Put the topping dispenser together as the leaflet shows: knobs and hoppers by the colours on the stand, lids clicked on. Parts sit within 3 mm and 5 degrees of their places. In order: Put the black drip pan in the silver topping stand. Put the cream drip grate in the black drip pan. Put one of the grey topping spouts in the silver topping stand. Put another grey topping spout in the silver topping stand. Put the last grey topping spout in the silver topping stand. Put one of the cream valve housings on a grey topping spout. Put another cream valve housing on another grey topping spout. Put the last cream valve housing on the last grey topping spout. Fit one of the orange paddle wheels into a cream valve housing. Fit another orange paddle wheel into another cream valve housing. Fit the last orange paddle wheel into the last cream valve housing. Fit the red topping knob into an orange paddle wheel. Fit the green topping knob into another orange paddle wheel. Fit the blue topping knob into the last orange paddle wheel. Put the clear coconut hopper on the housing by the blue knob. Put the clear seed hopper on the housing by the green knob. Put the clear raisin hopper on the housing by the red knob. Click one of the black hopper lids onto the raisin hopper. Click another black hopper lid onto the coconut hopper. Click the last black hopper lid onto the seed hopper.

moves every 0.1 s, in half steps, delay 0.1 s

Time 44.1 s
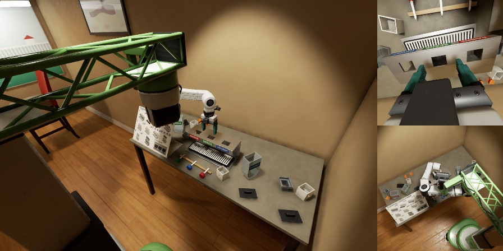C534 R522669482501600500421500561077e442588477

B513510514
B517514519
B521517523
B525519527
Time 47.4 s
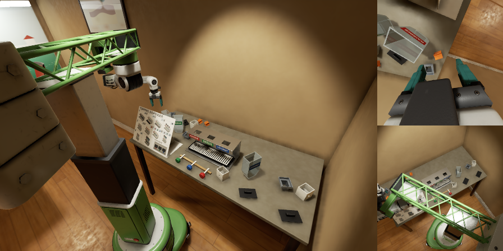C534 R415673602501600500401501516077e349592557

R577552573501508501500
R574556570501508501500e600530549
R569562566500508500500e601534539
R552570550501508499500e584536525
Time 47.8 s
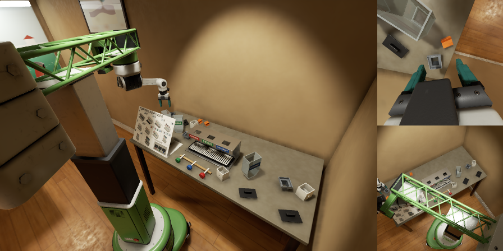C534 R431684617500600500402500522077e369600569

R532574530503508500500e562540510
R514560514
R506540506
R499520501500502500500
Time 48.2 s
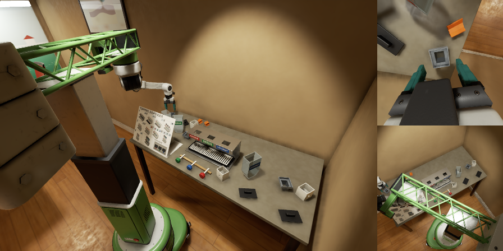C534 R439700624500600500404500527077e384609572

R499506499500502500500
hold
hold
R500500500
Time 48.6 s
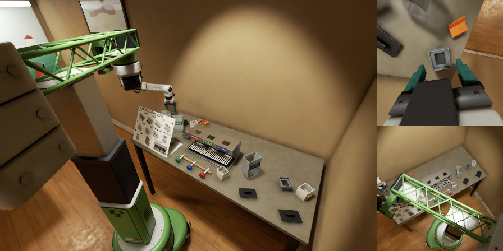C534 R439701624500600500404500527077e385609572

hold
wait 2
R501526501
R501550501
R501556501
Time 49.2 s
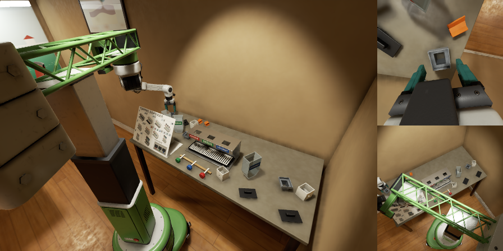C534 R439705624500600500404500527077e387612571

R500542500
R500524500
hold
R500500500
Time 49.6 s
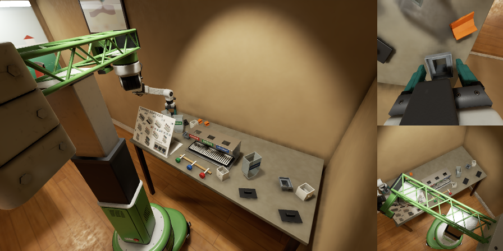C534 R439713625500600500404500527077e390616570

hold
hold
R500498500500500500470
hold
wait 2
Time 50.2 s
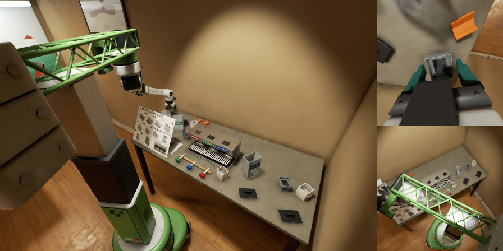C534 R439713625500600500404500527072e390616570

hold
hold
hold
hold
R500484500
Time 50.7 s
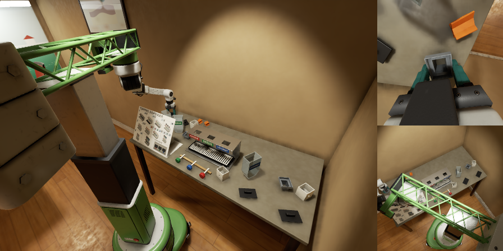C534 R439713625500600500404500527057e390616570

R500454500500496500500
R500420500501490499500e462450514
R500392500500484500500e456438514
R503380491500478500500e459438514
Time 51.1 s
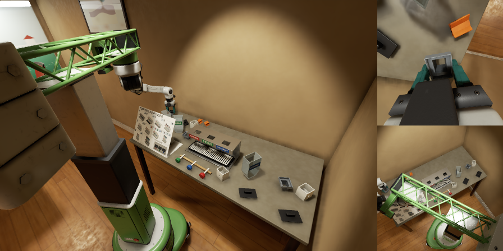C534 R439701625500600501403500523057e383607572

R509376481499474499500e462438511
R519388463499474499500e468444508
R532404437499472501500e472450504
R545430413499472501500e482466502
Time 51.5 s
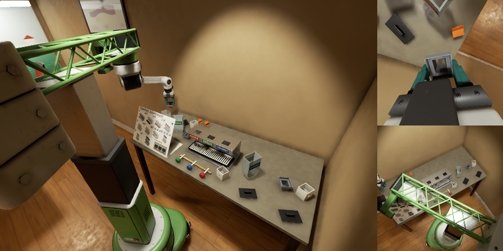C534 R441679621501600501400500507057e377597573

R553456398499474499500e493484502
R557476391499476499500
R560486388499476501500
R560488388499476501500
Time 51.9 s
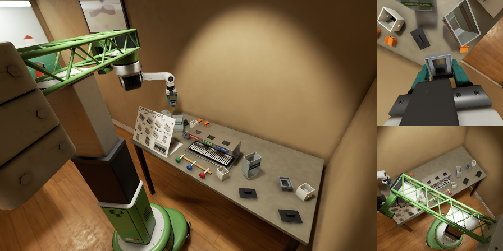C534 R453668598500600501401500486057e376593574

R560490388499476499500
R560490388499478499500e544512512
R558490387500478500500
R557488388500478500500
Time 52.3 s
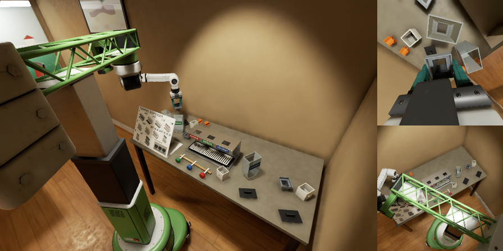C534 R465666574500600501405500469057e385596576

R557488388499476499500
R558488390497476500500
R558490390499478501500
R558490390500478500500e606524499
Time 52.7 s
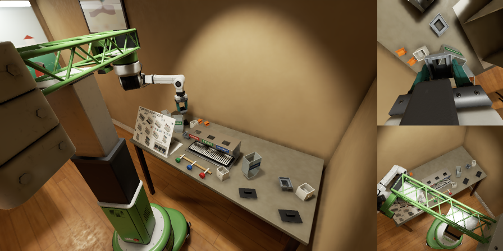C534 R477663551500600500411500454057e402602578

R558488387500476500500e607524495
R558488387500476500500e614526485
R557488388500478500500e620526473
R557490388500478500500e618526466
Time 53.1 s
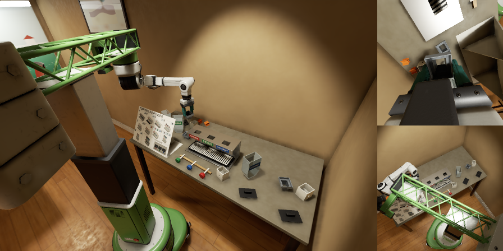C534 R488661530500600501419500441057e420606576

R558492390499476499500e618520458
R551510403499476499500e604502461
R539540424500476500500e576506464
R523554453500480500500e537522469
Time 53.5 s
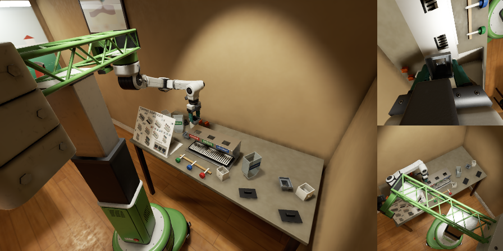C534 R500661507500600500430500429057e445609568

R511550477499486499500e508528480
R503532494499492499500
R500514500
hold
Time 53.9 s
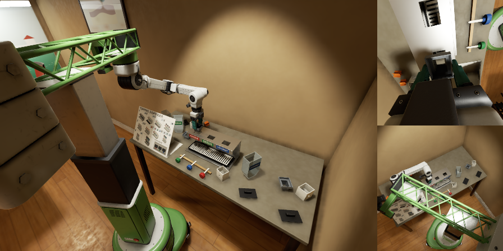C534 R503671501500600500438500421057e449614564

hold
hold
hold
R500500500
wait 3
R500502500
R499506501
R499510501
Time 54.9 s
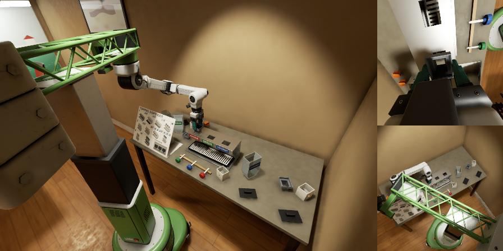C534 R503671501500600500438500421057e449614563

R500510500
R500510500
R500512500
R500512500
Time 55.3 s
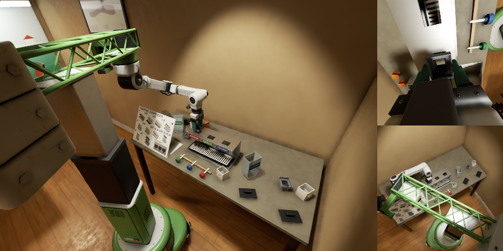C534 R503674501500600500438500421057e448615563

R500510500
R499510499
R499512499
R500512500501500499500
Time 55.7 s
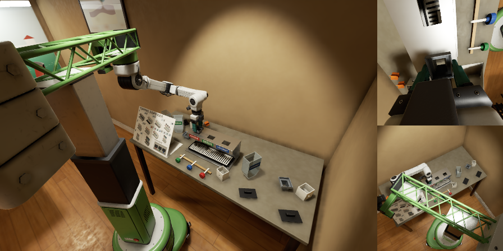C534 R503676501500600500438500421057e448617563

R501510501
R500510500
R500510500
R500510500
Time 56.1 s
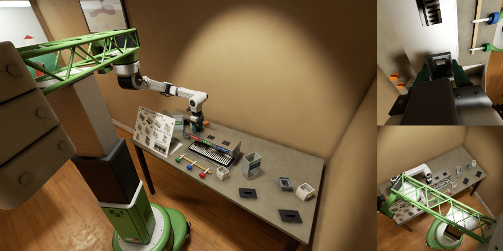C534 R503679501500600501438501421057e447618562

R500512500
R500512500
R500508500
R500500500
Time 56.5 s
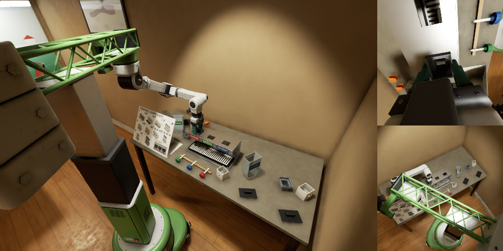C534 R503681501500600500438500421057e447619562

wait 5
R500500500500500500529
hold
hold
hold
hold
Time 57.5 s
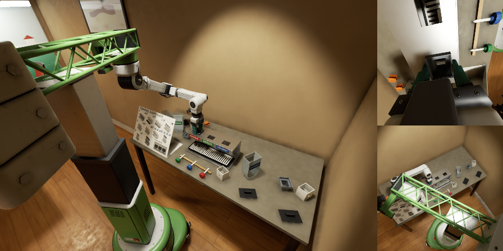C534 R503681501500600500438500421060e447619562

hold
hold
hold
R499498499
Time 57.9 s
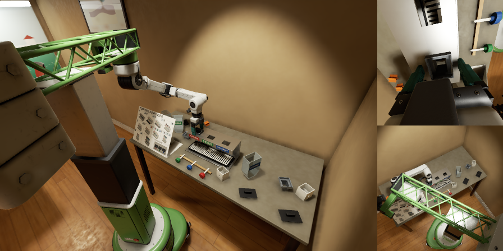C534 R503681501500600500438500421086e447619562

R499476499
R500444500500502500500
R495420511500522500500
R484408526500548500500
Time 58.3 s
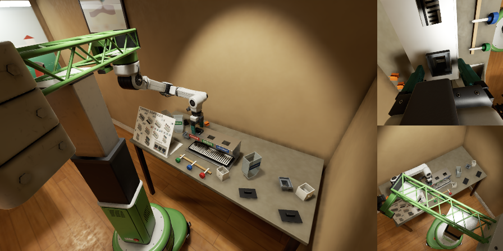C534 R503674501500600500437500423086e448614564

R463430556500560500500
R443466586501562501500
R432500601500564503500e390452555
R433520599499568501500e386454544
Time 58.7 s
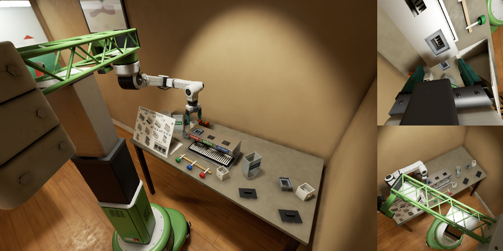C534 R496662513501600501413501451086e439605572

R443542586500570500500
R454562569500570500500
R469586547501570501500
R480606530501568501500
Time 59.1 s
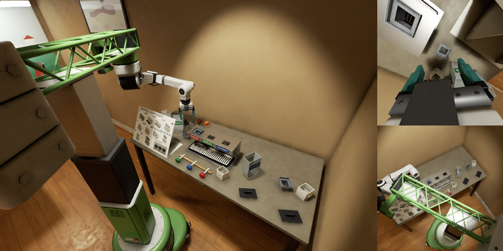C534 R483672532500600500400500505086e416599579

R489614514500562500500
R497608506500556500500
R500586500500542500500
R500558500501528499500e518514492
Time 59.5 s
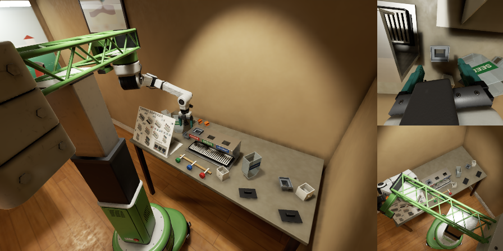C534 R481693535500600500410500543086e416604577

R500530500501516499500e511504497
hold
hold
hold
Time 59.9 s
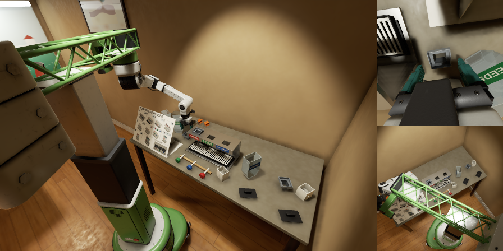C534 R481701535500600501417500555086e419606576

hold
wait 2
R499526499499500501500
R499552499
R500556497
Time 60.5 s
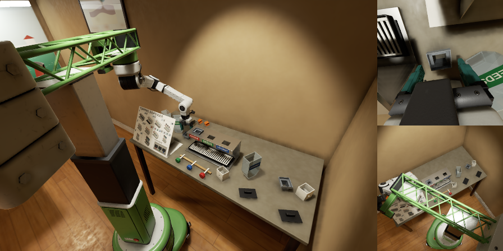C534 R481707535500600500417500555086e419610575

R500542500
R500524500
hold
hold
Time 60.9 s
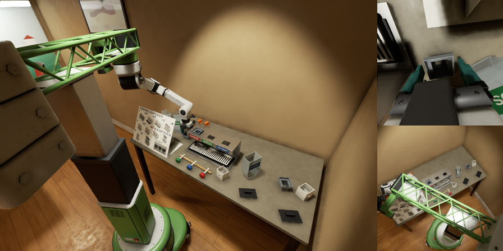C534 R481713535500600500417500555086e420613573

hold
hold
R500500500500500500469
hold
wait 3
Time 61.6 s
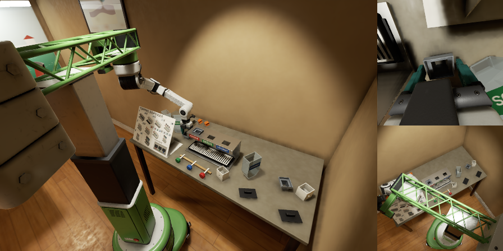C534 R481713535500600500417500555069e420613573

hold
hold
hold
R500482500
R500452500
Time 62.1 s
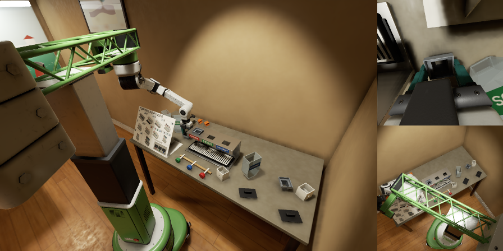C534 R481712535500600500417500555065e419612573

R500418500
R500392500500502500500
R501378499
R501374499500502500500e499422524
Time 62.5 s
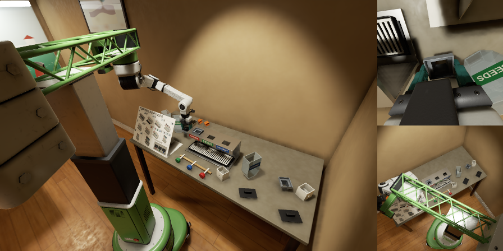C534 R481694535500600500417500556065e417601578

R508376488499504501500e510422521
R521380475
R540398452500504500500
R561424431
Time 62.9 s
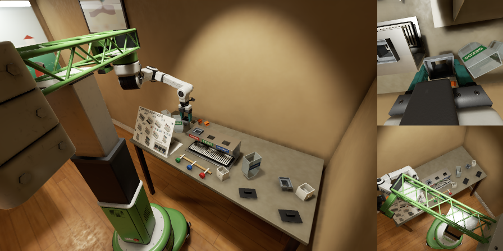C534 R484668532500600500418500558065e423587581

R576456415500504500500
R581486406e626512460
R584504403499502499500e625518447
R584510403499502499500e619518439
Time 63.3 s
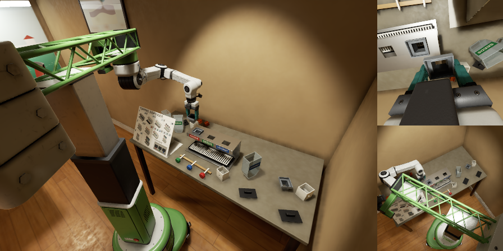C534 R499661514500600500420500559065e449589573

R584512403e613516431
R584512403499502499500
R577516410
R567524421501502499500
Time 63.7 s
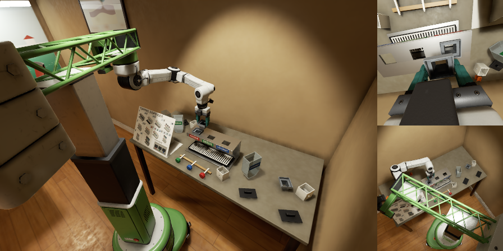C534 R517663493500600499420500560065e471592557

R551530444501502499500
R528534471
R508530491499502499500
hold
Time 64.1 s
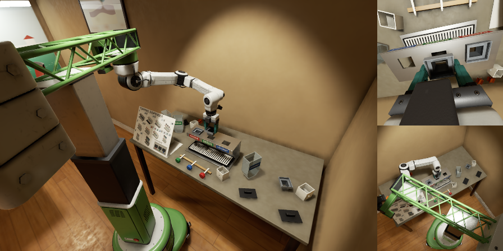C534 R526670483500600500421500561065e478597549

hold
hold
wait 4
R500502500
R499506501500498500500
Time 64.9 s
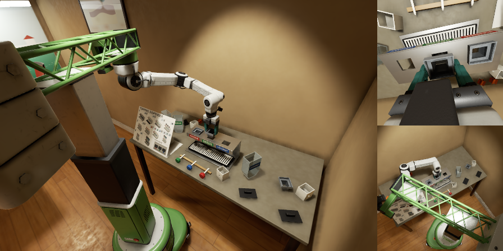C534 R526671483500600500421500562065e478597549

R499510501
R500512503
R501512501
R500510500
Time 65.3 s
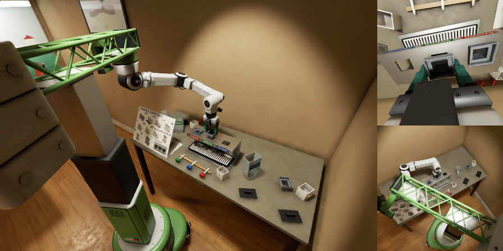C534 R526673484500600500421500561065e477598549

R500510500
R500512500
R500512500
R499510499e503500497
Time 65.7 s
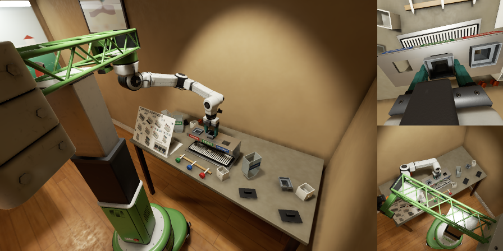C534 R526676484500600500421500561065e477600548

R499510499
R500512500
R500512500
R500510500
